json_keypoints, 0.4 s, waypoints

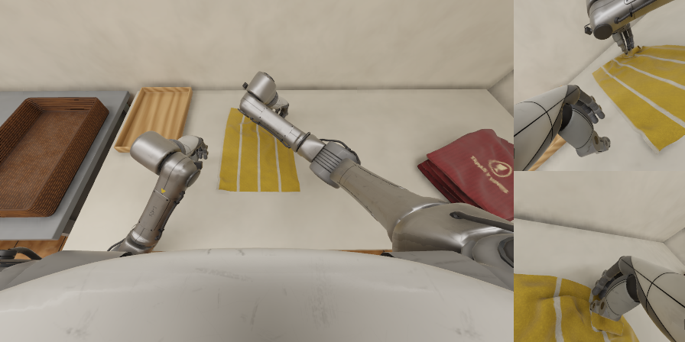R 728 -73 28, -6 6 -100, 65 -76 -9, 10, tips 16 37 134, 25 63 135, 6 64 135, -11 64 132. L 463 197 88, 0 1 -100, -99 14 1, 35, tips 14 -25 135, 25 -77 136, 6 -76 135, -11 -77 132. Base. Head 0 60. Camera 122 2 630, 49 0 -87, 0 -100 0
{"right": {"points": [735.2, -80.5, 147.2, 718.7, -61.4, 28.9, 738.1, -84.1, 26.4], "thumb": [16.4, 37.4, 134.3], "index": [24.6, 63.2, 135.1], "middle": [6.4, 63.8, 135.0], "ring": [-11.1, 63.9, 131.6]}, "left": {"points": [464.0, 196.7, 208.1, 435.9, 201.3, 88.2, 490.8, 193.5, 87.9], "thumb": [14.3, -24.9, 134.5], "index": [24.8, -76.7, 135.8], "middle": [6.3, -76.4, 135.1], "ring": [-11.2, -76.9, 131.6]}, "base": [0.0, 0.0, 0.000], "head": [0.001, 1.052]}

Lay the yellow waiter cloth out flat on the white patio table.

{"right": {"points": [734.5, -78.9, 136.8, 718.1, -60.1, 18.5, 737.1, -82.4, 15.9], "thumb": [16.4, 37.6, 135.1], "index": [24.6, 63.1, 135.4], "middle": [6.3, 63.8, 135.0]}, "left": {"points": [463.9, 196.4, 208.2, 435.9, 201.0, 88.3, 490.9, 193.2, 88.0], "thumb": [14.3, -25.0, 134.0], "index": [24.7, -76.9, 135.8], "middle": [6.3, -77.1, 135.4], "ring": [-11.2, -77.3, 131.9]}, "base": [0.1, 0.0, 0.000], "head": [0.000, 1.052]}
